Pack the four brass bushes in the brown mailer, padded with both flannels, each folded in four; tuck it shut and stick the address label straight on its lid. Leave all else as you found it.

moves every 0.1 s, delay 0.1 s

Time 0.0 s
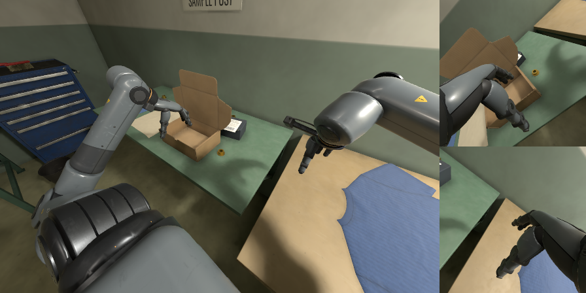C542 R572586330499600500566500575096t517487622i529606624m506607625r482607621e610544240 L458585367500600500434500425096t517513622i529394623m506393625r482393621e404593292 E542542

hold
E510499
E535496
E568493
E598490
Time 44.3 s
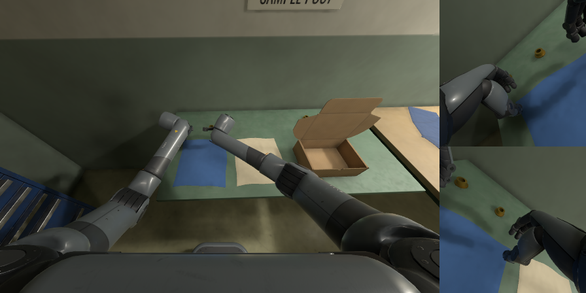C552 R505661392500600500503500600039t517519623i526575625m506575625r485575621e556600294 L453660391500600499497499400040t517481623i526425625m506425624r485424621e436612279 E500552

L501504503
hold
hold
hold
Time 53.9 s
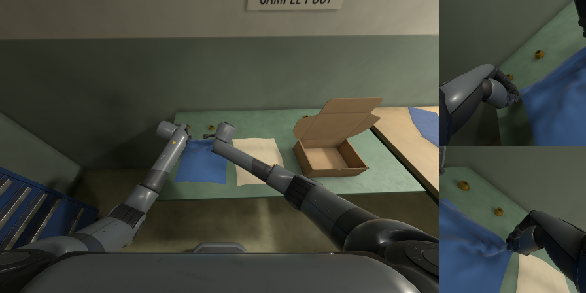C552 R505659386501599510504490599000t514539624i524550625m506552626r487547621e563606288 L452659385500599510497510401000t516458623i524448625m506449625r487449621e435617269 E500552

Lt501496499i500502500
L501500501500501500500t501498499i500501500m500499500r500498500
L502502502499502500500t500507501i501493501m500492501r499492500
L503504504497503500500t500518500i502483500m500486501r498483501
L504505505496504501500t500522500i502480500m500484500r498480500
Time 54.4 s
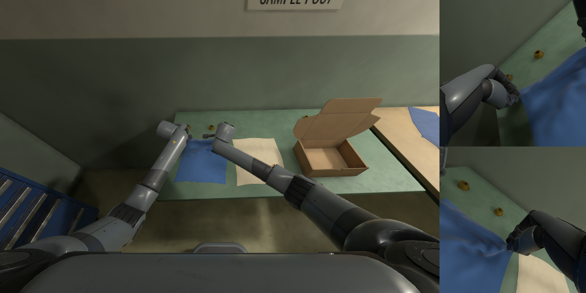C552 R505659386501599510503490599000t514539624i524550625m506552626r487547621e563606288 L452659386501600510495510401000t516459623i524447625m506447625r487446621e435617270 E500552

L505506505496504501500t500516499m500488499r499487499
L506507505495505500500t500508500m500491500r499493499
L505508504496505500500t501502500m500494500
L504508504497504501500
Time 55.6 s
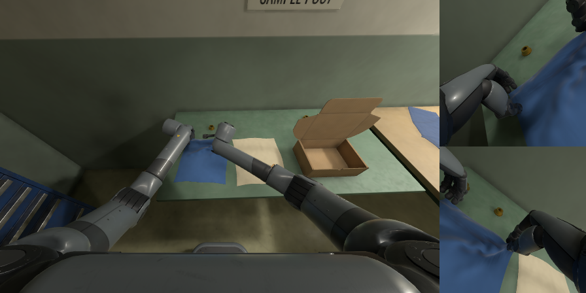C552 R505659386501600510503490599000t514539624i524550625m506552626r487547621e563606288 L457668390500600500484500401037t517480623i526427625m506427625r485427621e437612279 E500552

L500501499
L500503499
L500504500
L500505500
L500505499
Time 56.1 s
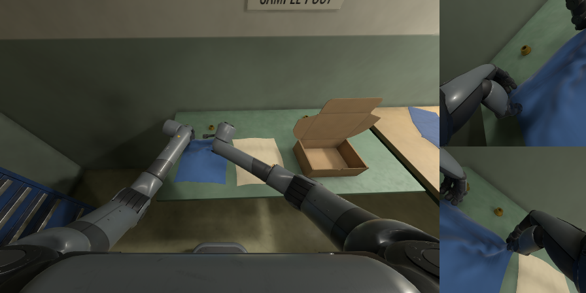C552 R505659386501599510503490599000t514539624i524550625m506552626r487547621e563606288 L457669390500600500484500401037t517480623i526427625m506427625r485427621e437612279 E500552

L499505499
L499504500
L500504500
L501505500
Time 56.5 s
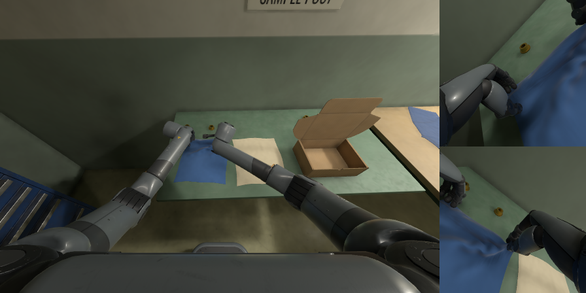C552 R505659386501599510503490599000t514539624i524550625m506552626r487547621e563606288 L457671390500600500484500401037t517480623i526427625m506427625r485427621e437612279 E500552

L500505499
L500500500
hold
hold
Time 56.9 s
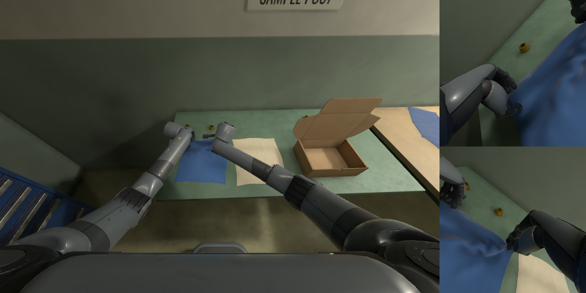C552 R505659386501599510503490599000t514539624i524550625m506552626r487547621e563606288 L457672390500600500484500401037t517480623i526427625m506427625r485427621e438612279 E500552

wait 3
Li500500499
hold
L500501499
L500502499
Li500500501
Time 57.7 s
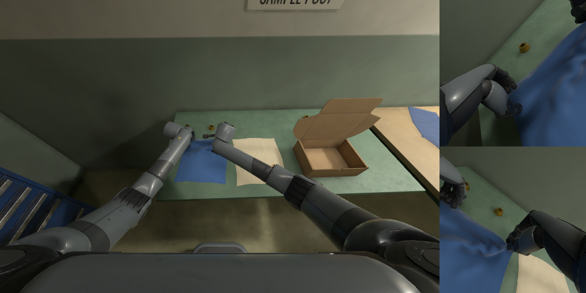C552 R505659386501599510503490599000t514539624i524550625m506552626r487547621e563606288 L457672390500600500484500401036t517480623i526427624m506427625r485427621e438612279 E500552

hold
L500503500
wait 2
Lt500497500i500504500m500504500r500504500
Lt500496500i499506500m500505500r500505500
Lt500496500m500505500
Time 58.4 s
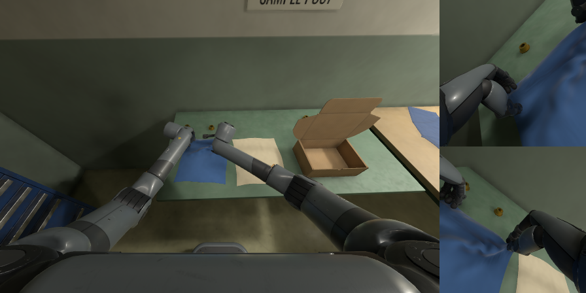C552 R505659386501599510504490599000t514539624i524550625m506552626r487547621e563606288 L457672390500600501484501401035t517479623i526428625m506427625r485428621e438612279 E500552

Lt500496500i499506500m500505500r500505500
L499503499t500496500i499506500m500505500r500505500
Li499506500m500505500r500505500
Lt500496500i499506500m500505500r500505500
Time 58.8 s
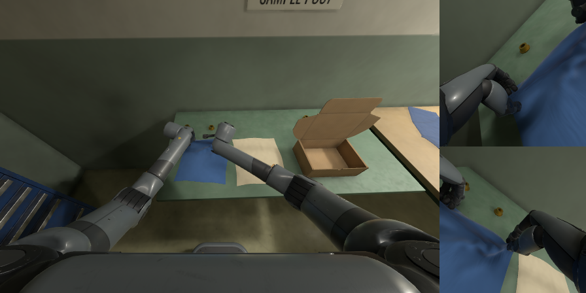C552 R505659386501599510503490599000t514539624i524550625m506552626r487547621e563606288 L457672390500600501484501401024t517475623i525435625m506434625r486434621e438612279 E500552

Lt500496500i499506500m500505500r500505500
Lt500496500i499506500m500505500r500505500
Lt500496500i499506500m500505500r500505500
Lt500496500i499506500m500505500r500505500
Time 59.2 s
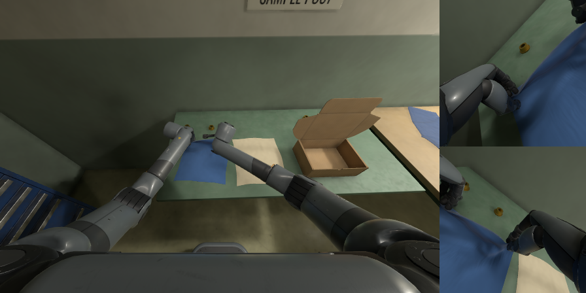C552 R505659386501599510503490599000t514539624i524550625m506552626r487547621e563606288 L457672390500600501484501401013t517470623i524442625m506440625r486440621e438612279 E500552

Lt500496500i499507499m500505500r500505500
L500503499t500496500i499507499m500505500r500505500
Lt500495500m500505500r500505500
Lt500494500m500505500r500505500
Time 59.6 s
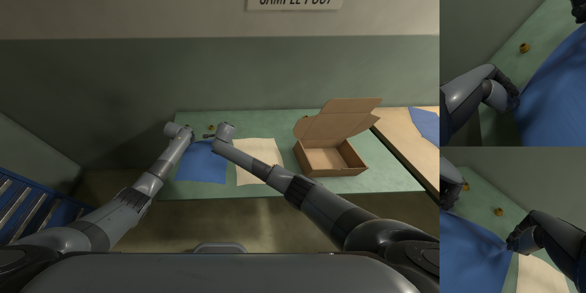C552 R505659386501599510503490599000t514539624i524550625m506552626r487547621e563606288 L457672390500600501484501401003t517467624i524448625m506446625r487446621e438612279 E500552

Lt500493500i500501500m500505500r500505500
Lt501489496i499507497m500503498
L499503499t503475490i499516493m500507496
Lt505464482i498522489m500511493
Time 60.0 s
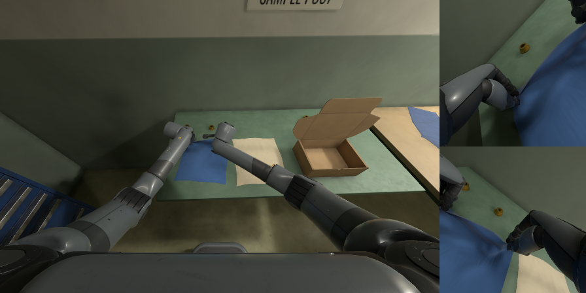C552 R505659386501599510503490599000t514539624i524550625m506552626r487547621e563606288 L457672390500600500484500401000t516465625i524449625m506450625r487452621e438612280 E500552

Lt506464482i498521489m500511494
hold
Lt508465483i499518491
hold
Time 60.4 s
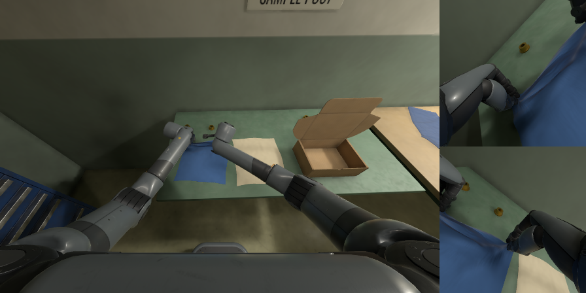C552 R505659386501599510504490599000t514539624i524550625m506552626r487547621e563606288 L457672390500600500484500401000t514462623i523454623m506450624r487452621e438612279 E500552

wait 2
L499498499501500499500
L498493498501499499500
L497489497502499500500
L497486496503499500500
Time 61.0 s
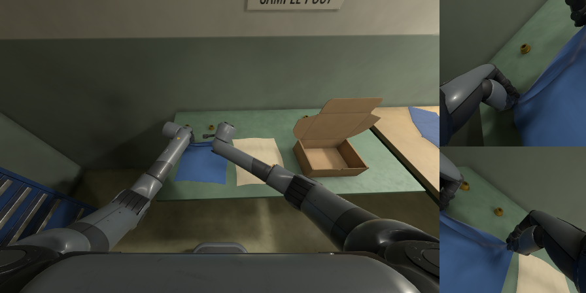C552 R505659386501600510503490599000t514539624i524550625m506552626r487547621e563606288 L456670389501600501485501401000t513462623i523454623m506450625r487452621e437613278 E500552

L497485494503498499500
L496485492503497499500
L495486492503497500500
L495488493503498500500
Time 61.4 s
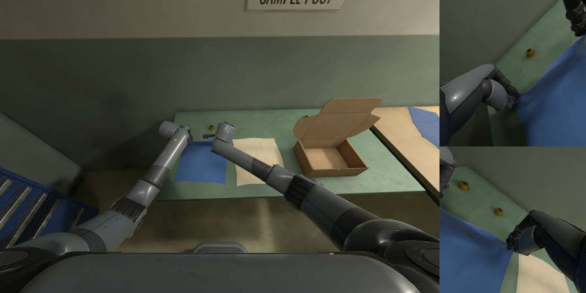C552 R505659386501600510503490599000t514539624i524550625m506552626r487547621e563606288 L455664387501600506488506401000t513462623i523454623m506450625r487452621e435615273 E500552

L496490493503498499500
L496492494502498499500
L497495497501499500500
hold
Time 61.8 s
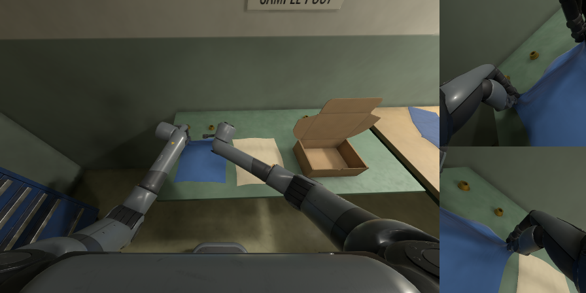C552 R505659386500599510503490599000t515539624i524550625m506552626r487547621e563606288 L453659384502599510491510401000t513461623i523454623m506450625r487452621e434618268 E500552

hold
R501498494501500500500 L500498495501500500500
R501495488503500500500 L500495490502500500500
R501493485503500500500 L500494487503500500500
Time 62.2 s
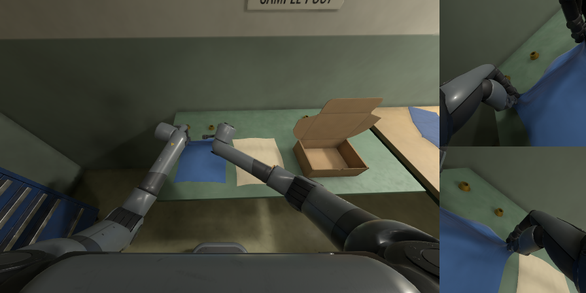C552 R505658384500599511503489599000t515539624i524550625m506552626r487547621e564607287 L453659382502599511491511401000t513461623i523454623m506450625r487452621e433618266 E500552

R500492484503500499500 L500493486504500500500
R500493483504500499500 L500493485504500500500
R499493482504500500500 L499493485504500500500
R499492480504500500500 L500493483504500500500
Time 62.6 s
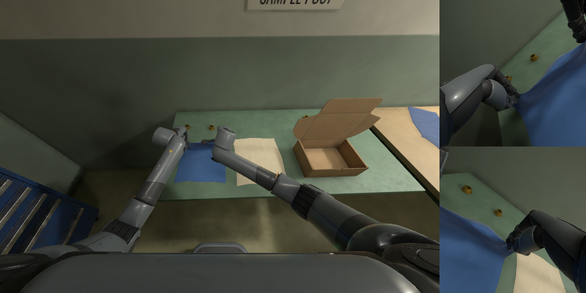C552 R505655377501599517503483598000t514539624i524550625m506552626r487547621e568610282 L453655377502599517491517402000t513462623i523454623m506450625r487452621e432621259 E500552

R499492478504500500500 L500492481504500499500
R499493476505500500500 L500493479505500499500
R498494475506500500500e512506485 L500496478506500500500
R498497474506500500500 L501499477506500499500
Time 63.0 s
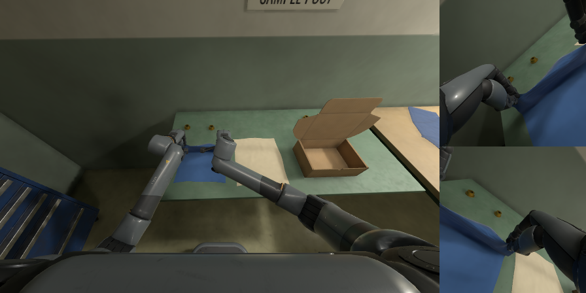C552 R504651368501597524504476597000t514539624i524550625m506552626r487547621e573614276 L453652369502597524491524403000t513462623i523455623m506450625r487452621e432624249 E500552

R498500474506500500500 L500501477506500499500
R499504474506500499500 L500503477506500499500
R498506474506500499500 L500505478506500499500
R499507476505500500500 L500507479506500499500
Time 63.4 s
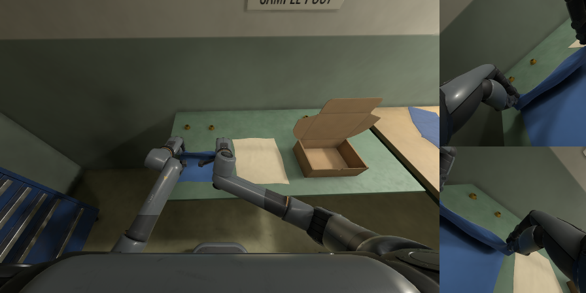C552 R504652357502594533503467594000t514539624i524550625m506551626r487547621e577617268 L453653359503594533491533406000t513461623i523455623m506450625r487452621e432625235 E500552

R499508478505500500500e508503486 L499508481505500500500
R499509480505500500500 L499508483505500500500
R499508482504500500500 L499508484505500499500e499497479
R499508483504500500500 L499507485504500499500e494496482
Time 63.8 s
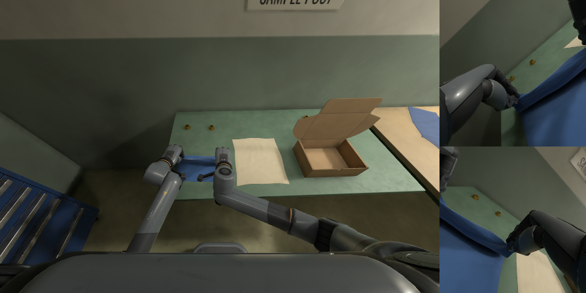C552 R503655347502591541503459591000t514539624i524550625m506551626r487547621e580619261 L453656351503591541492541409000t513461623i523455623m506450625r487452621e435625223 E500552

R499507484504500500500 L499506486503500499500e498496484
R499507485503500500500 L500506487503500500500e502496484
R499506487503500500500 L500506489503500500500e503497486
L500504493e502498492
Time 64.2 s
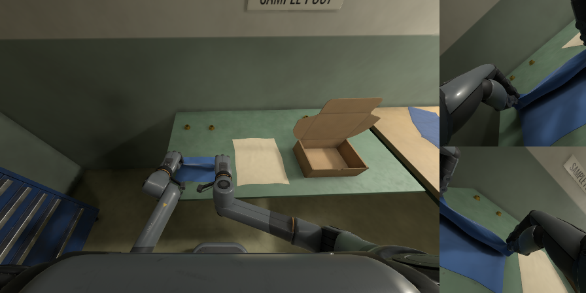C552 R503658341502589546503454589000t514539624i524550625m506551626r487547621e582620257 L453659345504589545491546411000t513461623i523455623m506450625r487452621e434623216 E500552

R500501498 L500501498e500499497
hold
hold
hold
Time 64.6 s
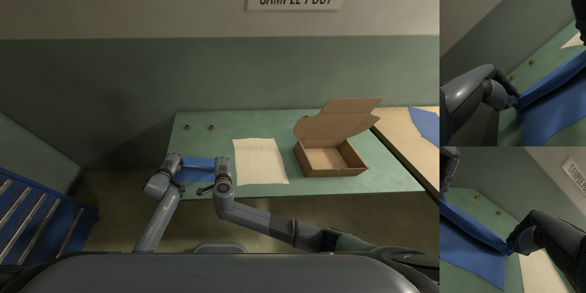C552 R503659340502588547503453588000t514539624i524550625m506551626r487547621e582620255 L453659344504589546492546412000t513461623i523455623m506450625r487452621e435622214 E500552

hold
R500502497502500500500 L500502496503500499500
R500505493505500500500 L499505493505500499500
R500508490506500500500 L499507490506500499500
R499509489507500499500 L499507488507500499500
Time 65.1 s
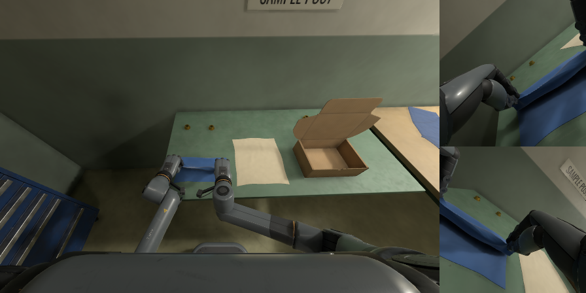C552 R503659338502587550503450587000t514539624i524550625m506551626r487547621e582620254 L452660342505587549492549413000t513461623i523455623m506450625r487452621e437622211 E500552

R499509488507499500500 L498508487508500499500
R499510487508499500500 L498509487509500499500
R500510488508500500500 L498509487508500499500
R499509489507500500500 L499508488507500499500
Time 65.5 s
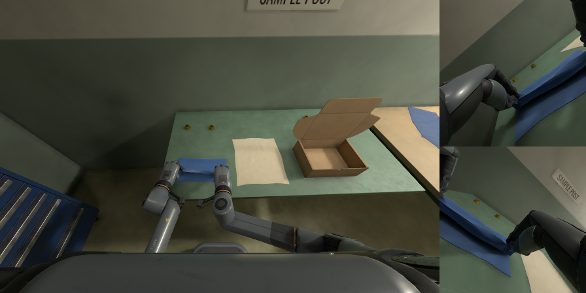C552 R503663334502581559502441581000t514539624i524550625m506551626r487547621e583621252 L452664337506580559492559420000t513461623i523455623m506450625r487452621e446620205 E500552

R499508491506500500500 L499508490506500499500
R499507492505500500500 L499506492505500499500
L499503495503500500500
hold
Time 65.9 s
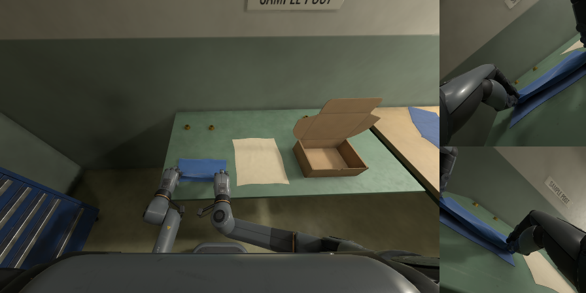C552 R502666330502574567502433574000t514539624i524550625m506551626r487547621e582621251 L452666333507575566493567426000t513461623i523455623m506450625r487452621e452619202 E500552

R500500500
hold
Rt507537481i498478489m500487493 Lt508467483i499516491m500511494
Rt506527488i499487494m500494496r500505501 Lt506476490i499508496m500505497r500495500
Rt503505496i500503499m500507499r499514501 L500500500t504496497i501491501m500492499r499490500
Rt503489499i501515500m500512500r498517500 Lt504510500i502480501m500485500r498479502
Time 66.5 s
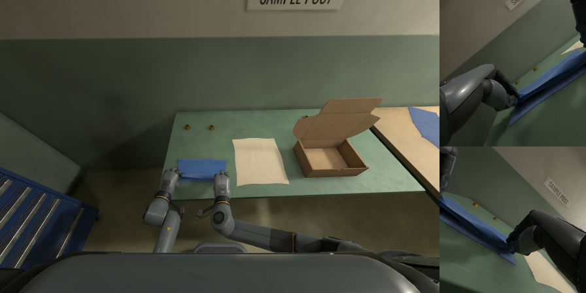C552 R502667329502574567502433574000t514539624i524550625m506552626r487548621e582621250 L451667332507574567493567426000t513461623i523455623m506450625r487452621e453619201 E500552

Rt503486500i502517500m500513499r499512500 Lt504514501i502480502r499485501
Rt502484500i502517499m500511499r499509500 Lt503515501i502482500m500489500r499490499
Rt500493501i501507500m500506500 Lt500507501i501493500m500495500
Rt500499500i500501500m500502500 Lt500501500i500498500m500498500r500499499
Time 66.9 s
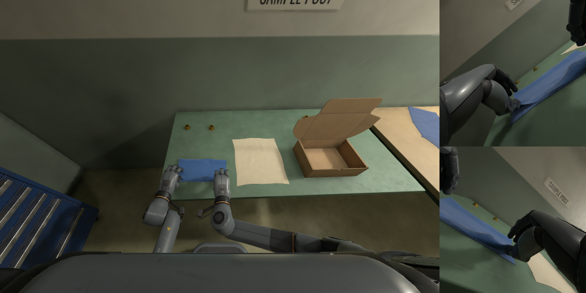C552 R502667329502574567502433574022t517528623i525567625m506565624r486565621e582621250 L451667332507574567493567426021t517472623i525434625m506435624r486434622e453619201 E500552

hold
Ri500498500 Li500501500
Li500501500
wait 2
R501499495499500500500t500494500i501506500m500506500r499506499 L500499495499500500500t500506500i501494500m500494500r499494500
R501497489498500500500 L499497490498500500500
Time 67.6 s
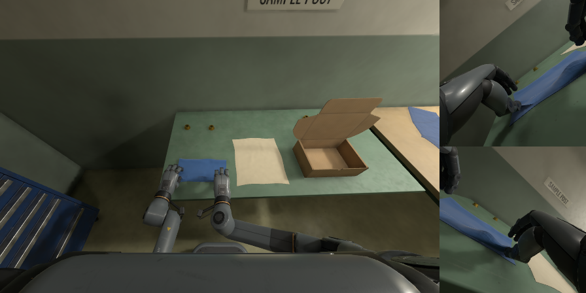C552 R502667329502574567502433574024t517526623i525567624m506567625r486568621e582621250 L451667332507574567493567426024t517473623i525433625m506433624r486433621e453619201 E500552

R500496485498500500500 L498496487498500500500
R500496485497500500500 L498496486498499500500
R501493485496501500500 L498495485497499500500
R503489486495501500500e508498493 L499491486495500501500
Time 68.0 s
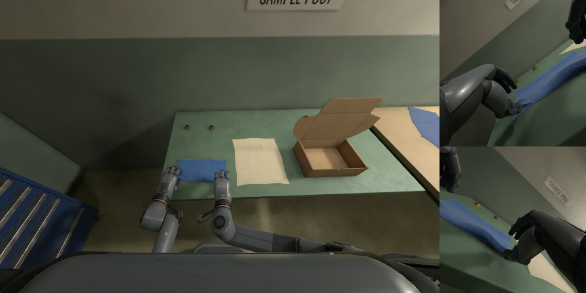C552 R503665324502577564502436577036t517521623i526573624m506573625r485574621e583621247 L451665327506576565493565424036t517479623i526427625m506427624r485427621e452616197 E500552

R507484491491500500500 L499486490491502502500
R510480498486500500500 L498482496487504502500
R511479503485500500500 L498480501486505502500
R510479505487500500500 L498479504486505502500
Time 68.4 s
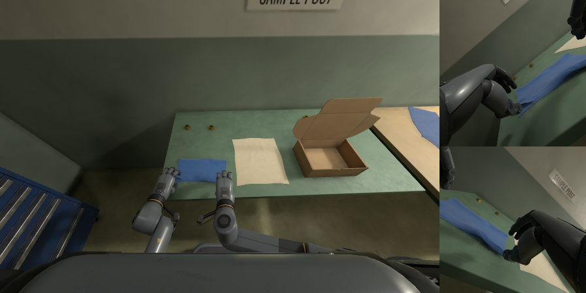C552 R505659320502585552503447585036t517521623i526573624m506573625r485574620e587620244 L450660323506584554490554417036t517479623i526427625m506427624r485427621e439613192 E500552

R510480505488500500500 L499480505486504503500
R511481505488500500500 L500481505487504503500e445489530
R510483504490500500500 L500483504488503502500
R508485504491501500500 L500484504489503502500
